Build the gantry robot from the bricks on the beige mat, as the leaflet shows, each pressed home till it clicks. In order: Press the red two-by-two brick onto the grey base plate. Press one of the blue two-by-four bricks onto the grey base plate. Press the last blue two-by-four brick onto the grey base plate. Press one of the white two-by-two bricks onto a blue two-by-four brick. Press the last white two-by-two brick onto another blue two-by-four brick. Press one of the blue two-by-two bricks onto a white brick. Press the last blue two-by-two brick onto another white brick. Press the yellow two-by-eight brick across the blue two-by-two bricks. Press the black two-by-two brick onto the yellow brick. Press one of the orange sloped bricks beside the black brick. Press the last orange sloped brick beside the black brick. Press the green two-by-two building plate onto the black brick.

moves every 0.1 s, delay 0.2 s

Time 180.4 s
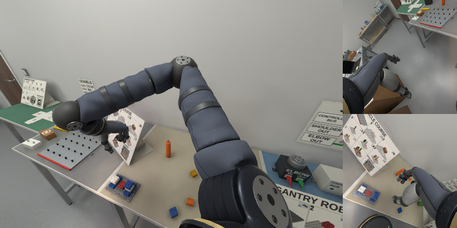C531 R449593340502600500539500592046t515516624i523577625m506577626r490540566l478539560e510526347 L375575225500600500582500443096t515512623i523394624m506394625r490460567l479461560e396559137 E444531

B500500534
R498500498 L499500497 B500500544
B500500540
R499499498 B500500524
B495500508
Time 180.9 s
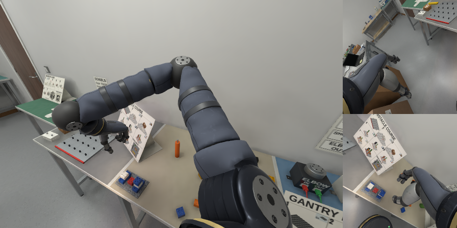C531 R449593339502600500539500592046t515516624i523577625m506577626r490540566l478539560e512526346 L374575224500600500582500443096t515512623i523394624m506394625r490460567l479461560e395559138 E444531

R504501504 L503499505 B484500499
R505500503 B469500498
B455500499
B446500500
B442500500
